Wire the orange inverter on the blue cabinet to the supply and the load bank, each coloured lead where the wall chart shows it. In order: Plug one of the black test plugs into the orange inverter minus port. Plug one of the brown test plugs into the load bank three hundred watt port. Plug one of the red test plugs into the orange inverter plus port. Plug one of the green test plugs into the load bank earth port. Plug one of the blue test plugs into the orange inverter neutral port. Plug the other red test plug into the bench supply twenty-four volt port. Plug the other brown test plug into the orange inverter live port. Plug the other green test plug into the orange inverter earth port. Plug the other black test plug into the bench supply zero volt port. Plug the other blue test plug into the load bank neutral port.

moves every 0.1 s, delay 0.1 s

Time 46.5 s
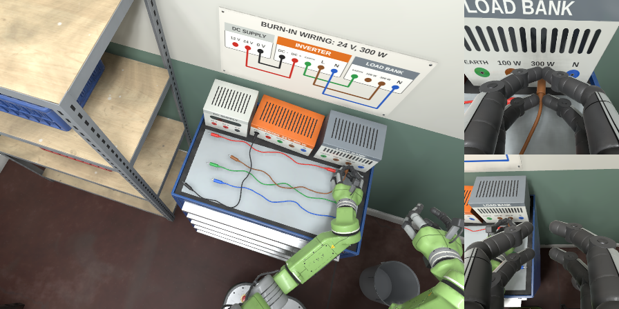C569 R623706285524565573595500469018t518483646i518517647m482517646r482483647e598735207 L604771336529541586595500468000t519506646i518495646m482491644r482508644e525759235

Lt500496500i500505500m500495502
L500498501500500501500t500497499i500503499m500500501r500499500
L502498502502500506500t500487494i500519490m500518493r500482493
L504498503504500512500t500476485i500534477m500533481r500467481
L504499503505500516500t500474484i500536475m500533479r500467480
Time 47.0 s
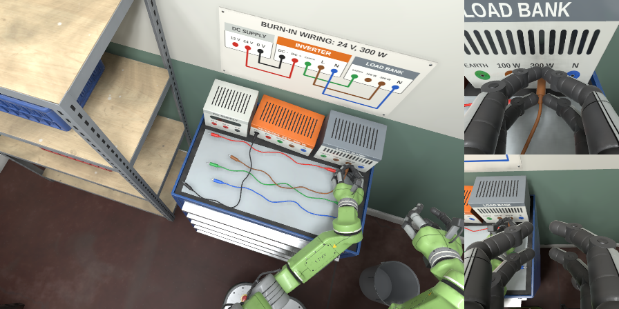C569 R623706285524565573595500469018t518483646i518517647m482517646r482483647e598735207 L604771336527542587595506468000t519505647i518494647m482490646r482508645e526758236

L504499503505500515500t500475484i500536475m500533480r500468480
L501499505502500503500t500472482i500540470m500537476r500464476
L498499506497500490500t500472481i500541469m500537475r500463475
L496498508495500482500t500471480i500541468m500538474r500463474
L496498508494500480500i500542467m500539473r500462473
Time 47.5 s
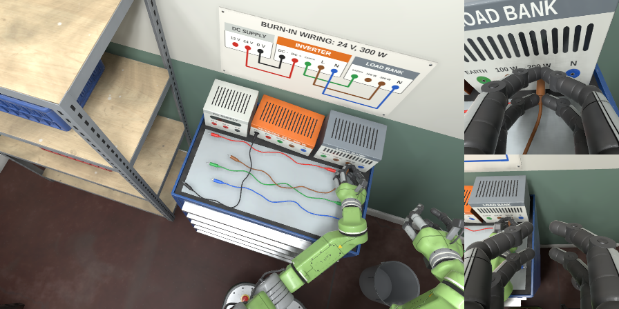C569 R623706285524564573595500469018t518483646i518517647m482517646r482483647e598735208 L605771337524542587594512468000t519504646i518495647m482491645r482507645e529757237

L497498509495500480500
L498499509496500483500
L500500507499500495500
L501499504503500508500
L501499501505500511500
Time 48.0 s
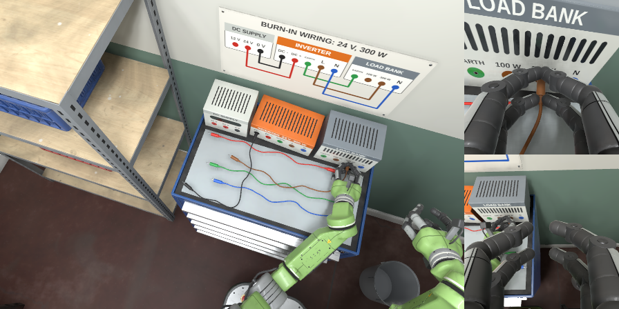C569 R623706285524564573595500469018t518483646i518517647m482517646r482483647e598735208 L604771338533542584594490468000t519504646i518495647m482491645r482508645e525758237

L500499499504499507500
L499499499
L498499499501500501500
hold
hold
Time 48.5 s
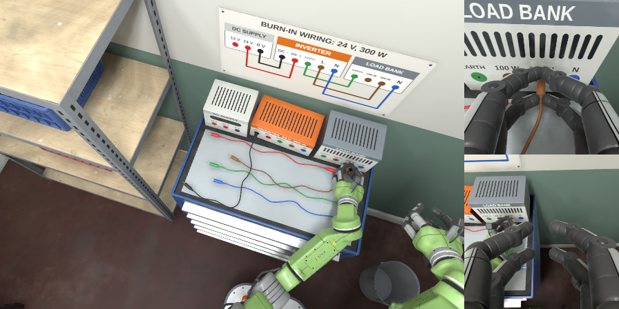C569 R623706285524565573595500469018t518483646i518517647m482517646r482483647e598735208 L605771338529542586595500468000t519504646i518495647m482491645r482508645e527758237

Lm500538473r500462473
Lt500481487i500531478m500528482r500472482
L499499499t500500497i500507494m500507496r500493496
Lt500514500i500488499m500491501r500510501
Lt500514501i500485501m500489502r500512502
L498497497t500505502i500493502m500495502r500506502
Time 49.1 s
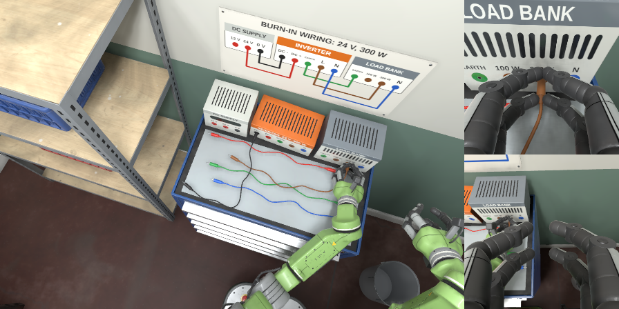C569 R623706285524565573595500469018t518483646i518517647m482517646r482483647e598735207 L605771338529542586595500468000t519509645i518494645m482489645r482510645e527758237

L497489494t500502501i500496501m500497501r500503501
L496481491i500499500
L493477489501504500500
L488478487501508501500
L483482487501513502500
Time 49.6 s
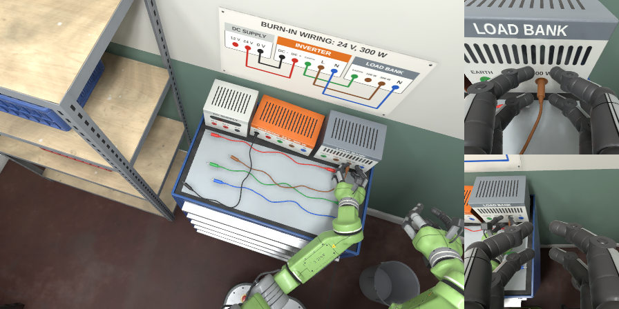C569 R623706285524565573595500469018t518483646i518517647m482517646r482483647e598735207 L603765335531541586594500466017t519517647i518484647m482483647r482517647e525758235

L481485488502517502500m500501500
L479492492503521503500e473509490
L479496495503525503500e475508493
L480501501503527503500e480505499
L482502506504528503500e486501507
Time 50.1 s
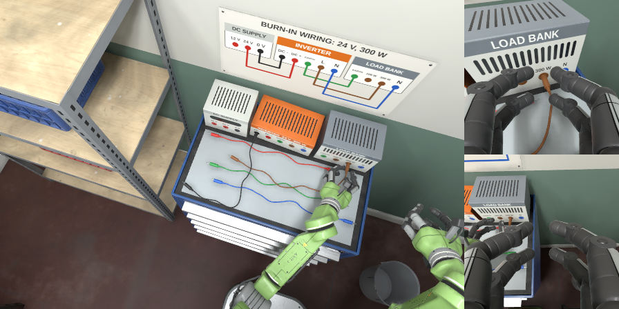C569 R623706285524565572595500469018t518483646i518517647m482517646r482483647e598735208 L595759329554541574579506439018t519517647i518483647m482483647r482517647e512762230

L485506511504527503500e493499516
Re500500500 L487507515504527503500e498497527
L489510518503526503500
L489512519503524503500
L488516517502518502500
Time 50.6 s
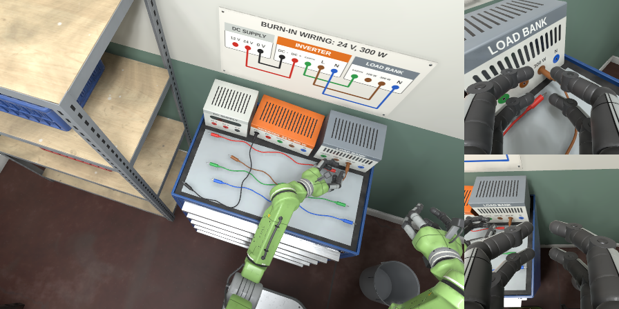C569 R623706285524564573595500469018t518483646i518517647m482517646r482483647e598735208 L588763334580540544542515410018t519517647i518483647m482483647r482517647e509761239

L488518513502512501500
L492513506501506500500
hold
hold
hold
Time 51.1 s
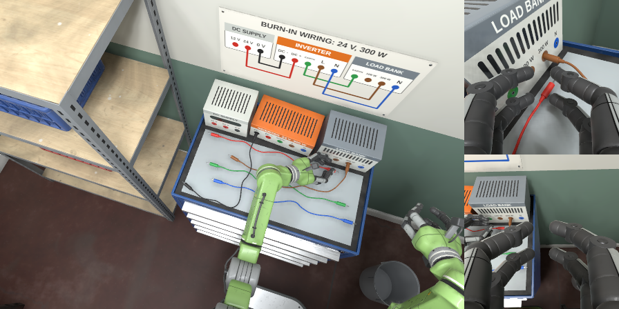C569 R623706285524565573595500469018t518483646i518517647m482517646r482483647e598735207 L584769340587541529524518405018t519517647i518483647m482483647r482517647e508759249

hold
L500500500
L503503501e502493501
L509507502e504492504
L513509502500500501500e506494506
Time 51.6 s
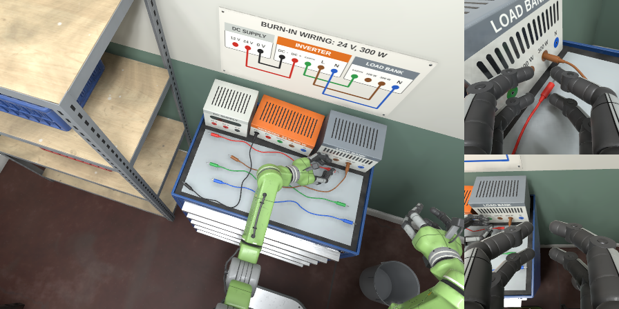C569 R623706285524565572595500469018t518483646i518517647m482517646r482483647e598734207 L585770340586541529524518405018t519517647i518483647m482483647r482517647e508758249

L514512502499500501500e507499507
L513511502e506499506
L510511502500500500500e505499505
L506510499498503500500e503497508
L501507497495508500500e502493515
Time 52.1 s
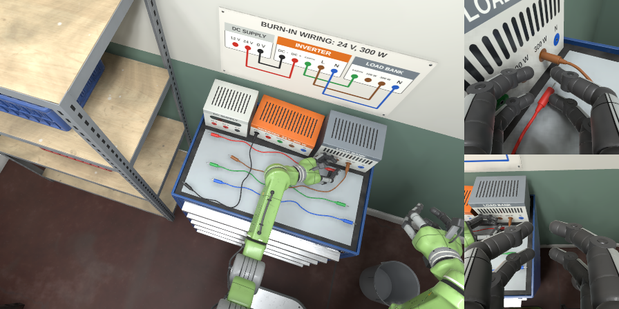C569 R623706285524565573595500469018t518483646i518517647m482517646r482483647e598734207 L592776342586542528523517404018t519517647i518483647m482483647r482517647e511756251

L498503497493511499500
L497503497492513499500
L498503496492513499500
L498504496492513499500
L498503496493511500500
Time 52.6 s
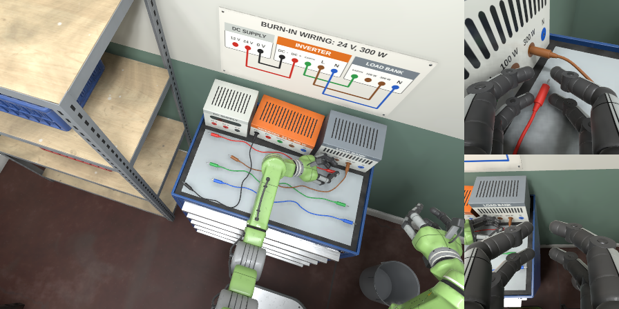C569 R623706285524565573595500469018t518483646i518517647m482517646r482483647e598734207 L592778340590543508506506400018t519517647i518483646m482483647r482516646e512751261

L498503497
hold
Lm500501499
Lt500494499i500504500m500507499r500495500
Lm500506499
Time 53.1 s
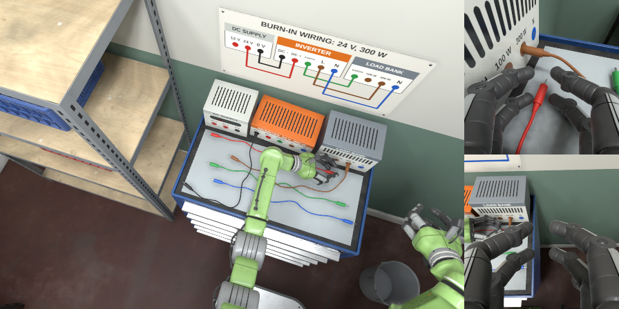C569 R623706285524564573595500469018t518483646i518517647m482517646r482483647e598734207 L591778339591542497496500400017t519517647i518484646m482482647r482517647e513747267

Lt500494500i500505500r500495500
Lt500496500i500505500m500506499r500494499
Lt500496500i500505500m500505500r500494499
Lt500495500i500505500m500499500r500498499
Lt500496500i500505500m500499500
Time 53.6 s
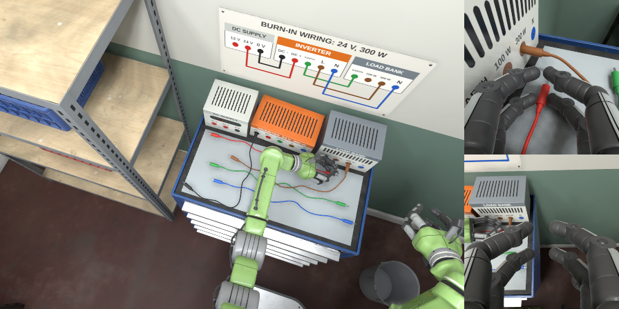C569 R623706285524564573595500469018t518483646i518517647m482517646r482483647e598734207 L591778339591542496496500400001t519508646i518491647m482488647r482514647e513747267

Lt500498499i500503499m500505498r500494498
Lt500500499
Lt500501499i500500499m500504499r500494499
Lt500502500i500498500m500502500r500495499
L500501499t500502500
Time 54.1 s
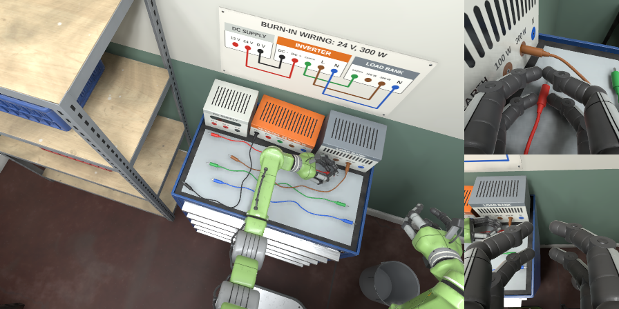C569 R623706285524564573595500469018t518483646i518517647m482517646r482483647e598734207 L591778339591542496496499400000t519508646i518493646m482488646r482514647e513747267

L499496496i500498500r500494499
L498487492m500503500
L497478489r500493499
L496475488m500505499
L497480490r500494498
